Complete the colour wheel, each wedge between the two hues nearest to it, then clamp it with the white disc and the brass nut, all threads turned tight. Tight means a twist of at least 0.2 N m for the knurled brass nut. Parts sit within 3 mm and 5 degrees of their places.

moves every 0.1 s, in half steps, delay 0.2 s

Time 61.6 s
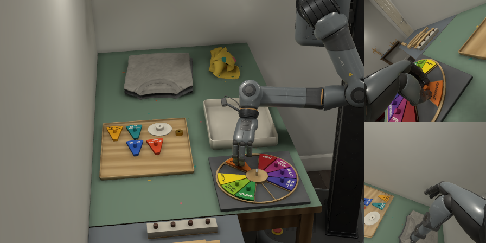C532 R479678756499600499402500519096t517487622i529606623m506607625r482607621e551647825 L539791658500600493523507597017t517469623i525435624m506436625r487460562e635742678

L480448502498506502500t500503500r500500501
L449446502498514502500t500498500e456512477
L417452504500522500500t500496500e429520467
L392462509502528500500e409522467
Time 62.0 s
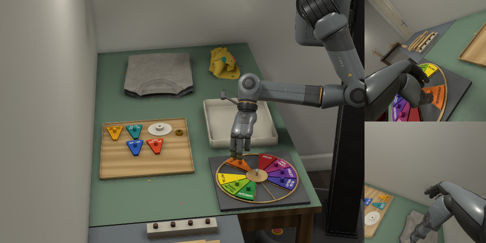C532 R479678756499600499402500519096t517487622i529606623m506607625r482607621e551647825 L538785659499600493524507597028t517478624i525433624m506433625r487460566e634742677

L381474516500532500500e401518472
L379482520500534502500e402510476
L380486528500536502500e403504482
L381492534500536502500e405500487
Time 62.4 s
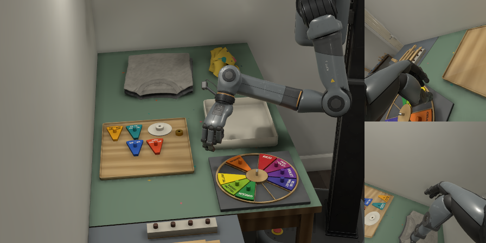C532 R479678756499600499402500519096t517487622i529606623m506607625r482607621e551648825 L516777660498600493543507590025t517474624i525432624m506433625r487460566e616746671

L383498538500538502500
L384500545500538502500
L385502553502540502500
L390504559502540500500
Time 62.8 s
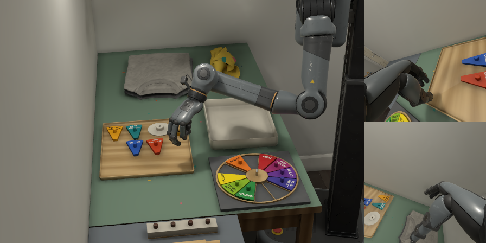C532 R479678756499600499402499519096t517487622i529606623m506607625r482607621e551647825 L488775668496600494568507573025t517474624i525432624m506433625r487460566e596746668

L396508564500540500500e416480510
L397514568500540502500e420476515
L410522566502538502500
L431532556502530502500
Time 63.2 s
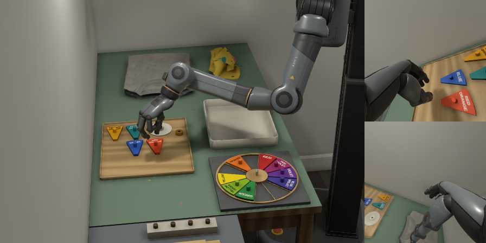C532 R479678756499600499402499519096t517487622i529606623m506607625r482607621e551647825 L467775679495600495584507554025t517474624i525432624m506433625r487460566e576743669

L457540537502520502500
L484542518
L499534506
hold
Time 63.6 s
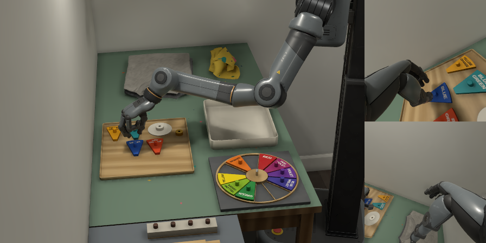C532 R479678756499600499402500519096t517487622i529606623m506607625r482607621e551647825 L450782691494600497594507534025t517474624i525432624m506433625r487460566e564739674

hold
hold
L502516496
L505528495
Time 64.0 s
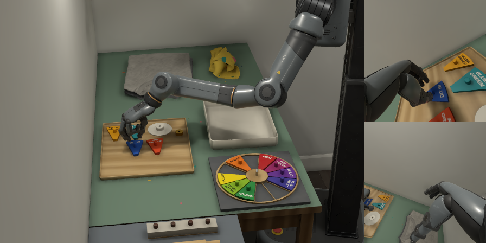C532 R479678756499600499402500519096t517487622i529606623m506607625r482607621e551647825 L451785691493600498594507533025t517474624i525432624m506433625r487460566e564740675

L505532495
L502528498t500497500i500502500m500503500
L500522500t500495500i500504500m500505500
L500514502i500504500m500505500
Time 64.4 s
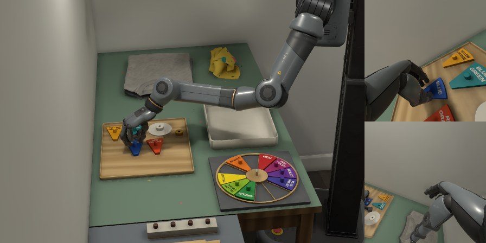C532 R479678756499600499402500519096t517487622i529606623m506607625r482607621e551647825 L451791690493600498594507534025t517474624i525432624m506433625r487460566e565741676

Lt500495500i500504500m500505500
Lt500496500i500504500m500505500
Lt500496500i500504500m500505500
Lt500495500i500505500m500505500
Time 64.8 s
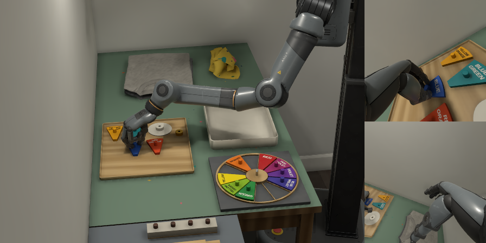C532 R479677756499600499402499519096t517487622i529606623m506607625r482607621e551647825 L451792690493600498594508533014t517469624i525437624m506439625r487460566e565741676

L500508498t500495500i500499500m500505500
Lt500495500i500499500m500505500
Lt500494500m500505500
Lt500494500
